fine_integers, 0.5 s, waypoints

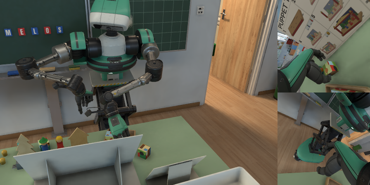R 338 -220 139, -1 2 -100, -93 36 2, 56, tips 15 11 124, 24 82 126, 7 82 125, -10 41 66, -22 39 60. L 593 -73 69, -1 29 -96, -100 0 1, 62, tips 15 -8 124, 24 -85 125, 6 -85 125, -10 -40 66, -22 -39 60. Camera 1440 -246 772, -85 26 -45, 28 96 1
33756,-22022,13899,17787,-25880,-327,5577,1502,1136,12436,2380,8207,12552,657,8220,12545,-1001,4051,6604,-2162,3875,5951,59294,-7275,6905,-20600,20676,3165,6173,1513,-839,12439,2374,-8518,12535,616,-8506,12531,-992,-4020,6649,-2168,-3912,6001

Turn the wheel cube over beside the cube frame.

33770,-22015,13898,17787,-25881,-324,5585,1506,1127,12436,2378,8224,12553,654,8233,12547,-1008,4056,6549,-2137,3868,5953,59233,-6570,4438,-20505,20735,3033,5616,1513,-1239,12439,2374,-8268,12535,616,-8256,12531,-992,-4020,6549,-2150,-3913,6011
